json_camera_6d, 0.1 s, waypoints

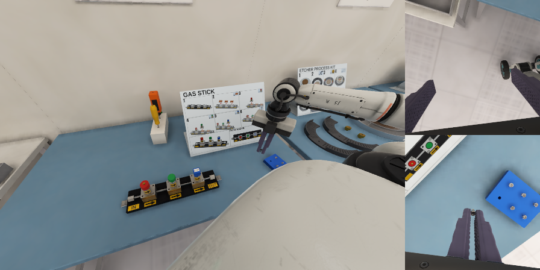R 251 61 574, 0 75 66, 83 37 -42, 8. L -547 266 -60, 0 75 66, 75 -44 50, 128. Base. Head -41 41. Camera 1369, 0 -75 -66
{"right": {"position": [0.251, 0.061, 0.574], "rotation": [0.559, -0.550, 0.620, 0.829, 0.368, -0.421], "gripper": 0.008}, "left": {"position": [-0.547, 0.266, -0.060], "rotation": [-0.660, -0.497, 0.564, 0.751, -0.436, 0.495], "gripper": 0.128}, "base": [0.000, 0.000, 0.000], "head": [-0.721, 0.722]}

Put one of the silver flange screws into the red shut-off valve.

{"right": {"position": [0.178, 0.046, 0.579], "rotation": [0.561, -0.549, 0.619, 0.828, 0.368, -0.424], "gripper": 0.005}, "left": {"position": [-0.547, 0.265, -0.059], "rotation": [-0.660, -0.496, 0.564, 0.751, -0.437, 0.495], "gripper": 0.128}, "base": [0.000, 0.000, -0.001], "head": [-0.720, 0.721]}
